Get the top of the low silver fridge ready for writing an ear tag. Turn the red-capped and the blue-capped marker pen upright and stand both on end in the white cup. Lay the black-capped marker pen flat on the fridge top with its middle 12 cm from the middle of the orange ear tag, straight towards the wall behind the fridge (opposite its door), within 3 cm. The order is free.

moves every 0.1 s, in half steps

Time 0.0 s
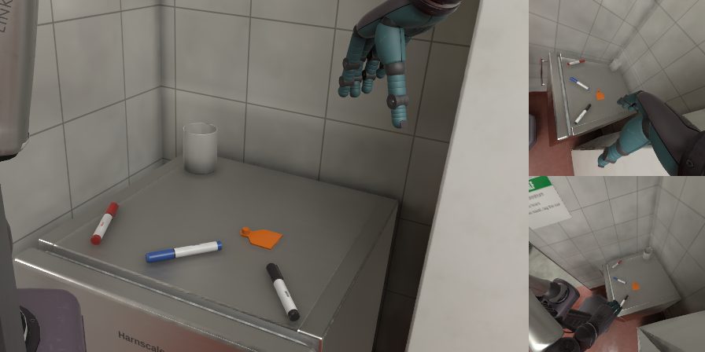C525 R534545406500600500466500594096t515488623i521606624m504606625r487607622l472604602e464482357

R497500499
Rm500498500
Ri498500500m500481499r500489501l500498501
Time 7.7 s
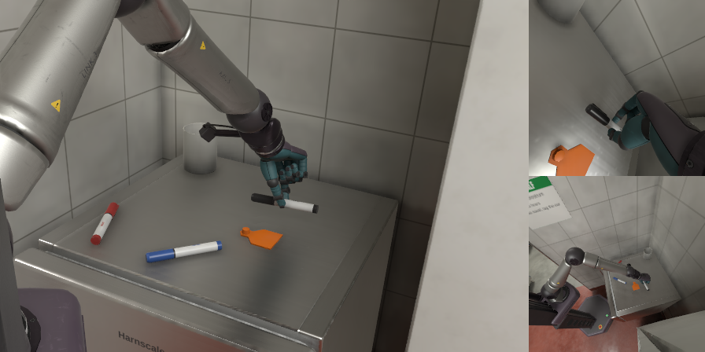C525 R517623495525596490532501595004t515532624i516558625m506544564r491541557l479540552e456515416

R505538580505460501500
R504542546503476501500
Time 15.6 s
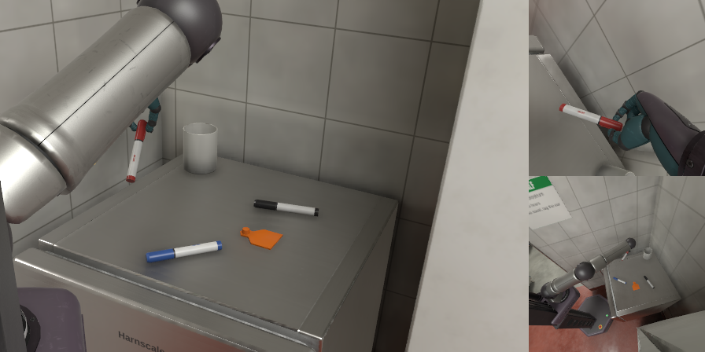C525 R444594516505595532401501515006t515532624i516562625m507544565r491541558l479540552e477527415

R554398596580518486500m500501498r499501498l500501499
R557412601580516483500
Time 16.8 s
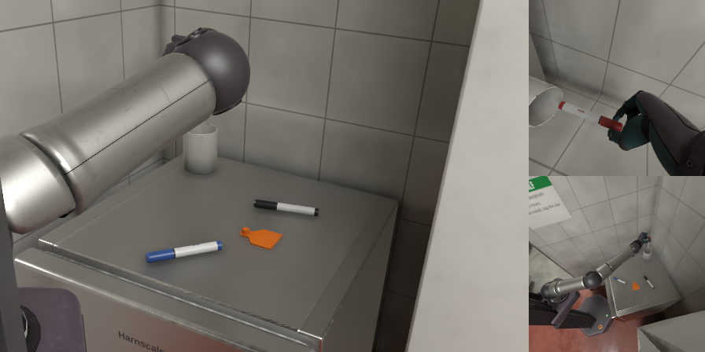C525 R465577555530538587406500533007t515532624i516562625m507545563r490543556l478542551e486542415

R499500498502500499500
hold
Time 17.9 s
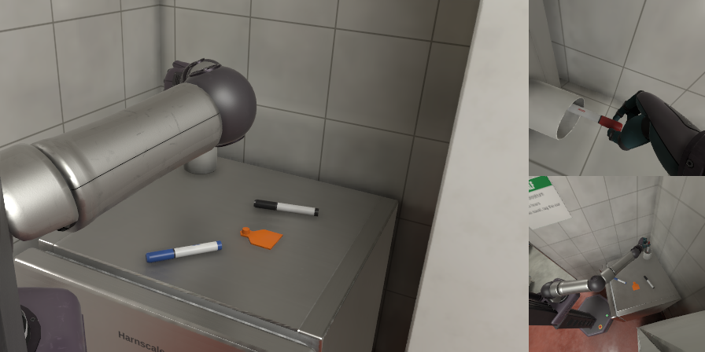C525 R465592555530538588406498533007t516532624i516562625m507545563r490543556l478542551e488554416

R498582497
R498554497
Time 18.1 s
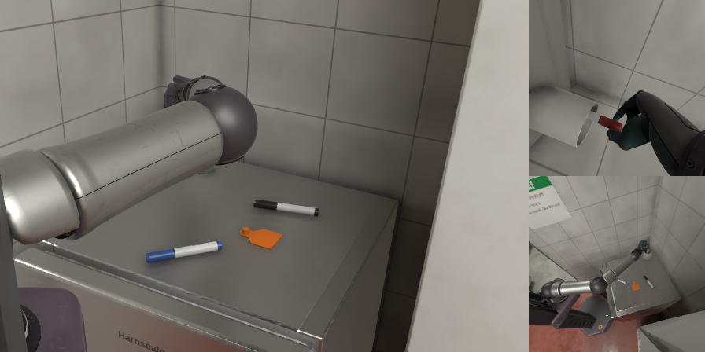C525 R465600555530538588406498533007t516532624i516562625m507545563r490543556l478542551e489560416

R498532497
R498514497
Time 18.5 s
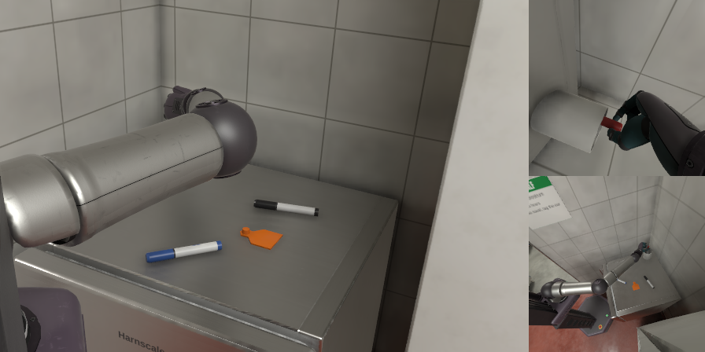C525 R465604555530538588406498533007t516532624i516562625m507545563r490543556l478542551e489564417

hold
hold
R499498498t501505499i501495499
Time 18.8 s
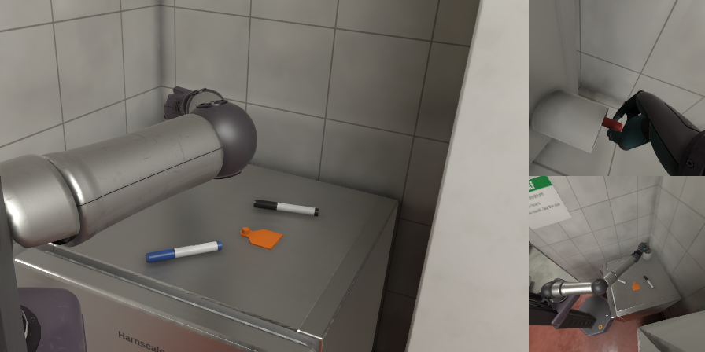C525 R465604555530538588406498533007t516532624i516562625m507545563r490543556l478542551e489564417

R499500498t501500500i500499500
Rt500498500i500502500
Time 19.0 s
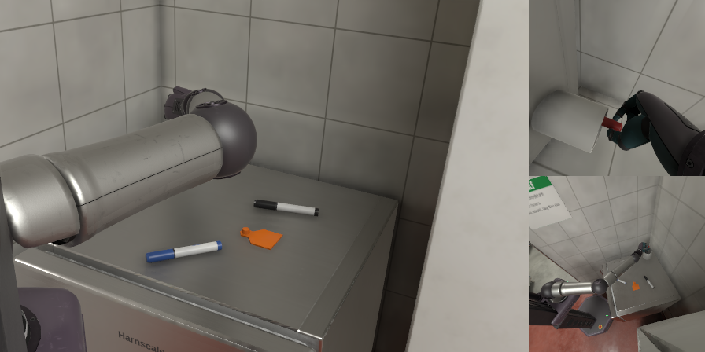C525 R465604555530538588406498533008t516530624i516563626m507545563r490543556l478542551e489564417

R498498497t500496500i500504500
R497492490t500490500i500510500m500500502r500499502l500499501
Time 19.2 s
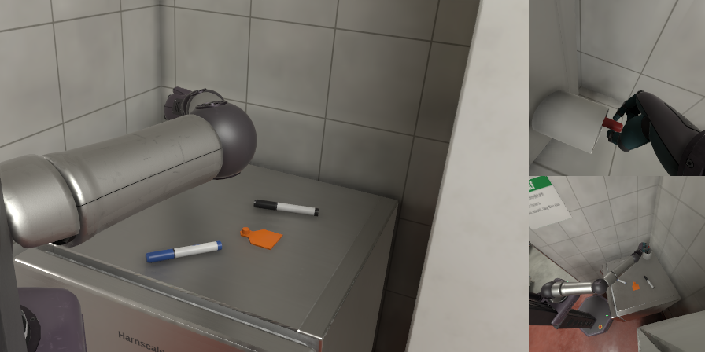C525 R465605555530538588406498533012t516528624i516565626m507545563r490543556l478542551e489564417

R493484481t499491500i499510500m500499506r500497503l501497503
R490474462497502499500i499506500r500498506l500499504
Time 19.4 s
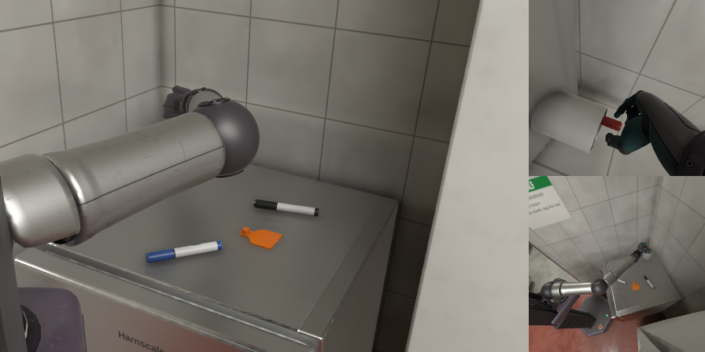C525 R465604554530538588406498533022t516521624i515573626m507544567r490541558l478540553e490563416

R485472442496506500500m499500506r500499504l500499503
R486476416492512502500m499500506l500501504
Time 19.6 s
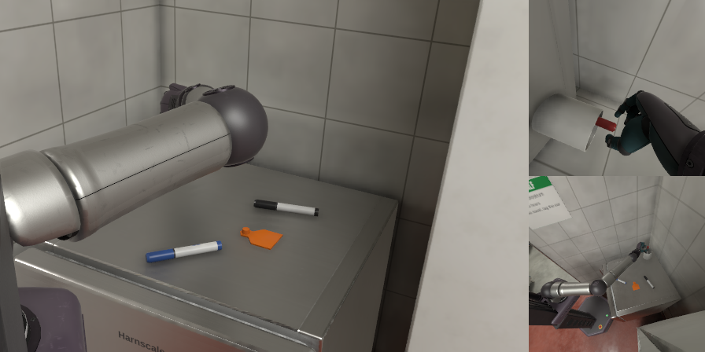C525 R464602551531539587406498534023t515521624i515573626m507544569r490540561l478540555e492558414

R485490391487518505500r500501504l501499504
R487508371482526508500m500500502l501499504
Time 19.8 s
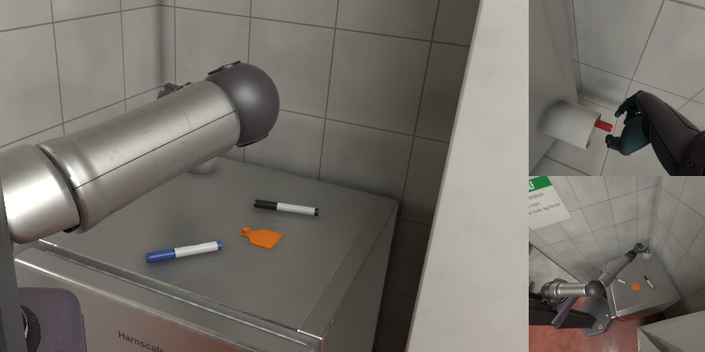C525 R462600541535542584408498539023t515520624i515573626m506544573r490541563l478540558e495550410

R491524357479532512500m500500501r500500502
R495534348478536513500r500500502
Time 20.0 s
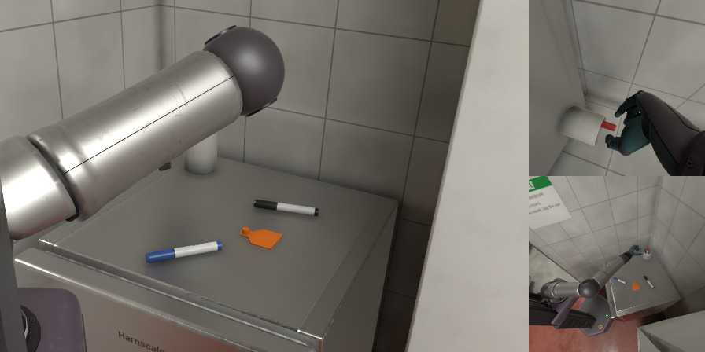C525 R462603530540548578412497547023t515520624i515573626m506544573r490541565l479539559e495539406

R495540345476538514500m500500501r500499501e478386455
R497540344476540514500e473398458
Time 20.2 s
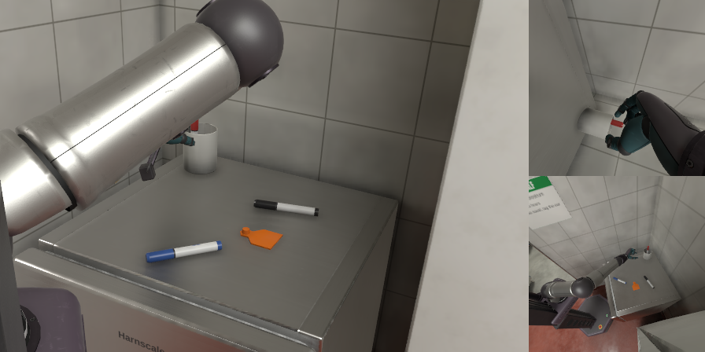C525 R462605521544553573415497553023t515520624i515573626m506543574r490541566l479539559e494529402

R495540345476540514500e472412461
R495540345477540516500e475424461
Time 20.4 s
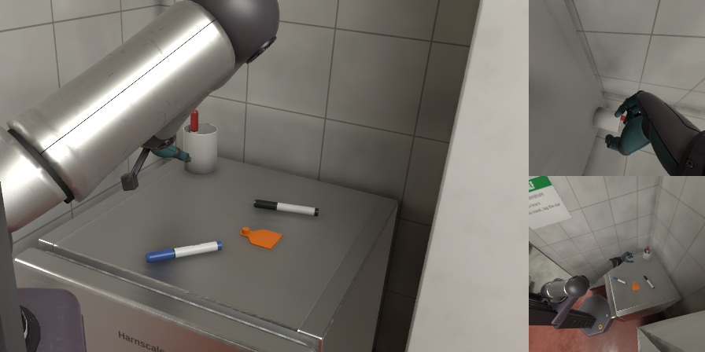C525 R462609506550560562423497564023t515520624i515573626m506543574r490540566l479539559e493522398

R495540345477538516500e481438463
R494540346478538518500e488450463
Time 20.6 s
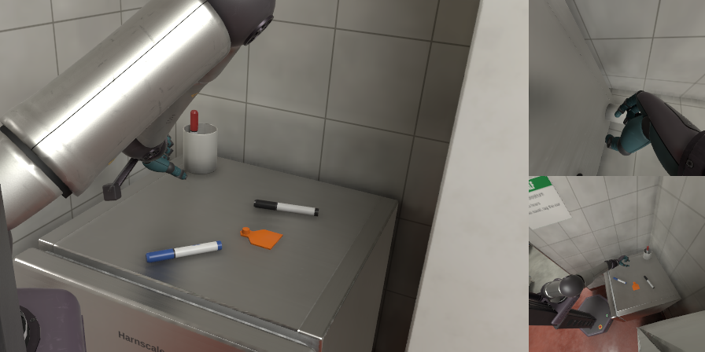C525 R461613493553566553431498572023t515520624i515573626m506543574r490540566l479539559e491517395

R494538346479538519500e497462463
R494538346483538522500
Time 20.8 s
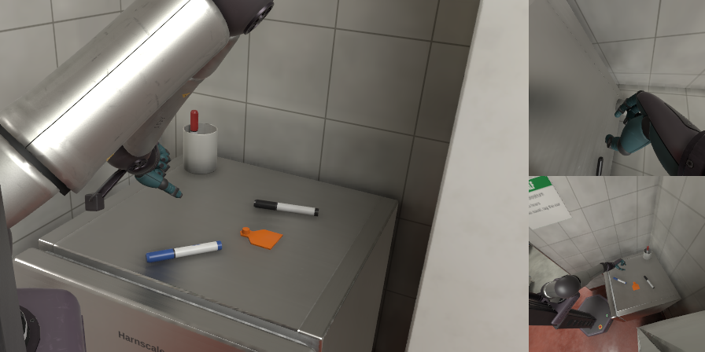C525 R461616481554572544439499579023t515520624i515573626m506543574r490540566l479539559e491514392

R493538349483538522500
R495536360486536520500e514490469
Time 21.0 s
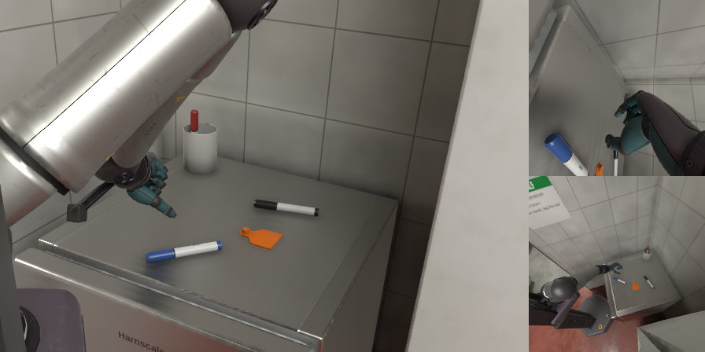C525 R461620469554577535447499585023t515520624i515573626m506543574r490540566l479539559e492512389

R495532376488532519500e517496474
R495524404490524515500e516502479
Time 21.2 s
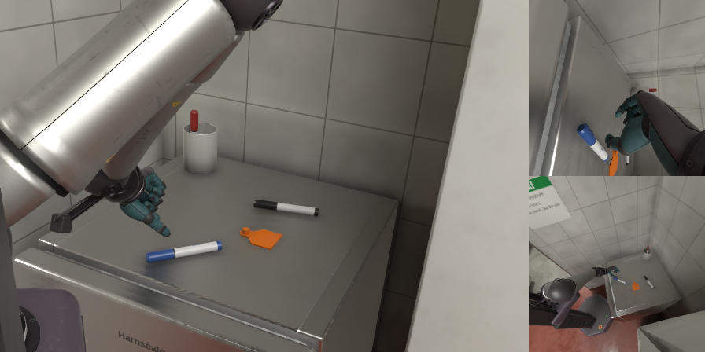C525 R461622459553580528455499589023t515520624i515573626m506543574r490540566l479539559e493512387

R496516430493518511500e511500487
R497510460e505500493
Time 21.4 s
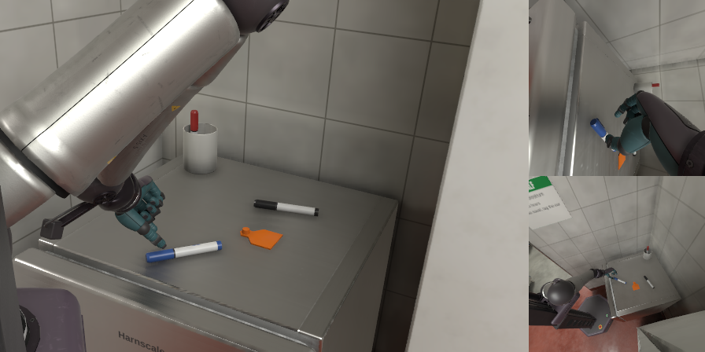C525 R460624454552582524459499591023t515520624i515573626m506543574r490540566l479539559e494512385

Re502500496
hold
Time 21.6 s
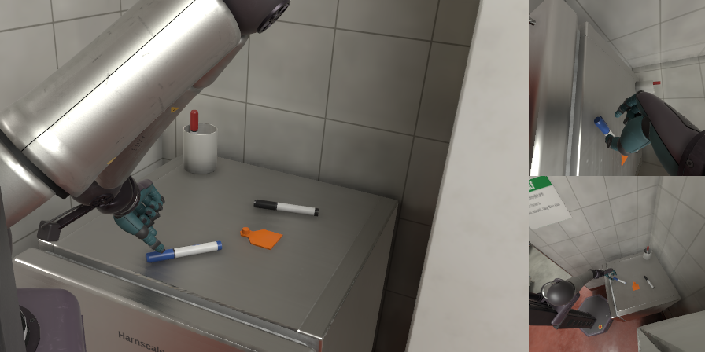C525 R460624452551583523460500592023t515520624i515573626m506543574r490540566l479539559e495512385

hold
hold
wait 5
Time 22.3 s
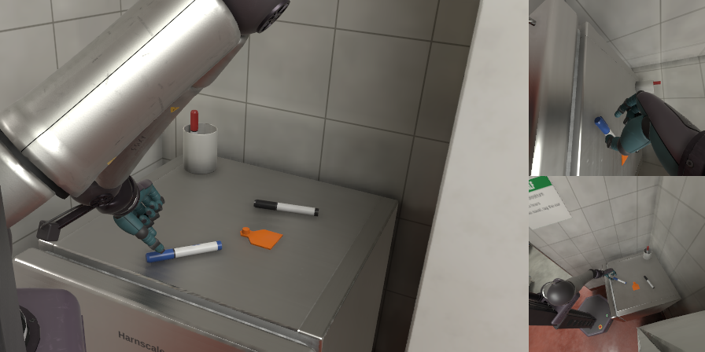C525 R460624452551583522460500592023t515520624i515573626m506543574r490540566l479539559e495512385

R499510498t500502500i500496499
R499520498t501507499i501492498m500500498r500500499l500500499
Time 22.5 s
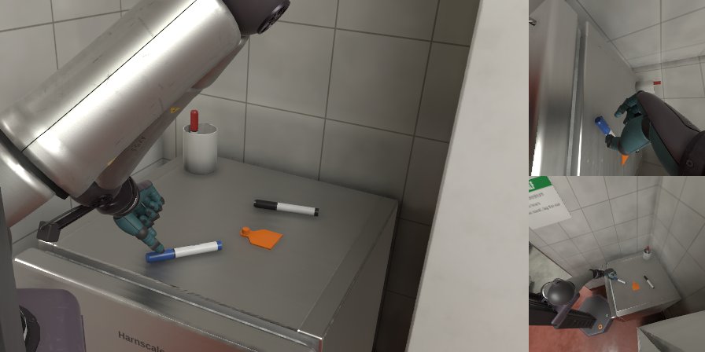C525 R460625452551583522460500592021t515521624i515571625m506543574r490540566l479539559e495512385

R499534498t500501500i500497500m500500501r500500501l501500500
R499540498t500505500i500495500m500500499r500500499l500500499
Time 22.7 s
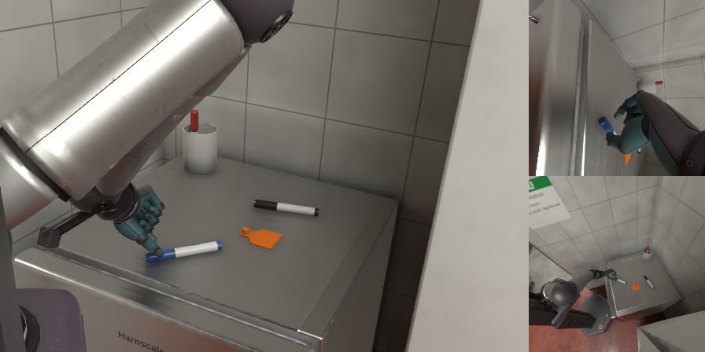C525 R460628452551583522460500592017t516524624i515569625m506543574r490540566l479539559e496515386

R498536497t499500500i500501500m500500501r500500501l500500501e519540521
R498526497t500499500i500502500e515532514
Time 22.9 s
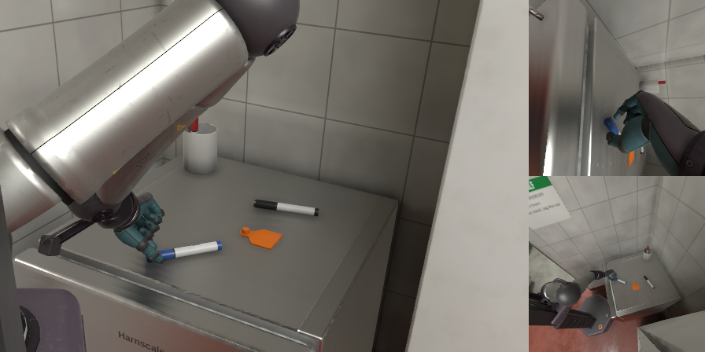C525 R460631452551583522460500592016t515525624i516568625m506543573r490540566l479539559e497518389

hold
hold
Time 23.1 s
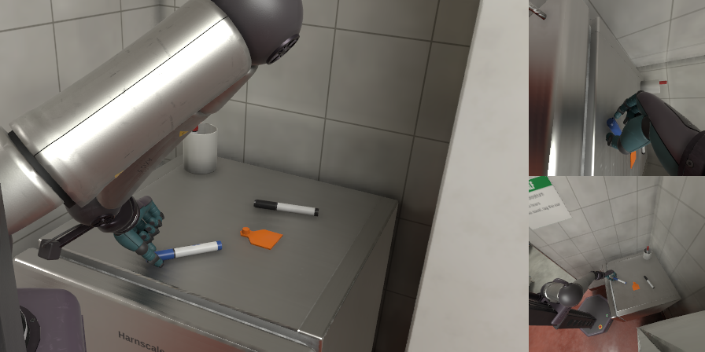C525 R460632452551583522460500592019t515523624i516570625m506543574r490540566l479539560e498520389

hold
hold
R502498499t500504500i500497500
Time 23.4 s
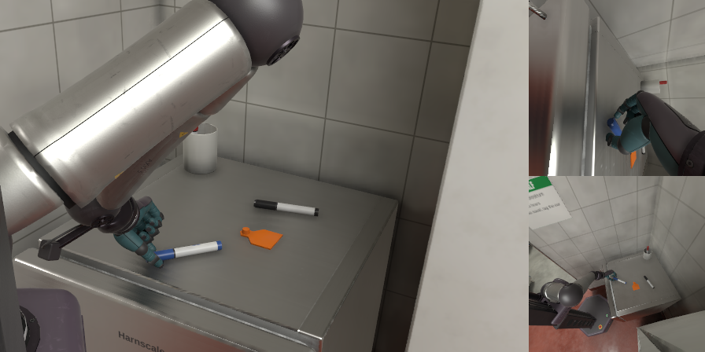C525 R460632452551583522460500592019t515523624i515570625m506543574r490540566l479539560e498520389

R503498501
Ri500496500
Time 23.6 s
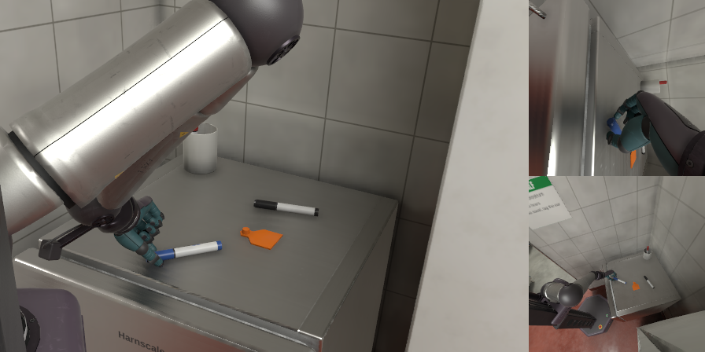C525 R460632452551583522460500592015t515526624i516569625m506543574r490540566l479539560e498520389

Rt499503500i499496500
hold
